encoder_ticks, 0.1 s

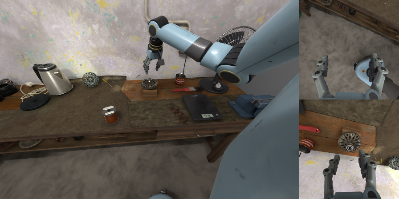R joints 15 41 92 31 -89 30, 496 -524 195, 29 -18 -94, 50 87 -1, 55. L joints 11 10 106 20 -95 162, 489 247 161, 34 -18 -92, -41 -91 3, 104. Torso joints 545. Camera 125 -65 472, 49 -58 -65, -77 -64 0
2224,2517,3089,2397,1035,2384,55,2171,2159,3256,2278,967,3891,104,545

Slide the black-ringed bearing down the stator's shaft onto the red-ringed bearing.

2114,2575,3229,2378,1117,2488,55,2171,2158,3256,2276,967,3891,104,545
